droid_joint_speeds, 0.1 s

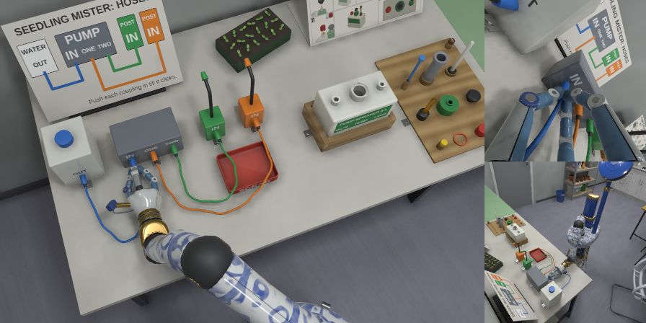R joints -20 58 1 98 41 -59 44, 737 105 52, 95 -24 -21, -11 -86 49, 0, tips 0 -9 147, 2 2 143, -8 7 146. Torso joints 461. Base. Camera 175 170 1242, 32 -25 -91, -58 -81 2

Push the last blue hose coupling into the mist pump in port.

[0.03, 0.04, -0.01, -0.10, -0.01, 0.06, -0.02, 1.00, 0.000, 0.000, 0.000, 0.000, 0.000, 0.000, 0.000, 0.000, 0.000, 0.000, 0.000, 0.000, 0.00]
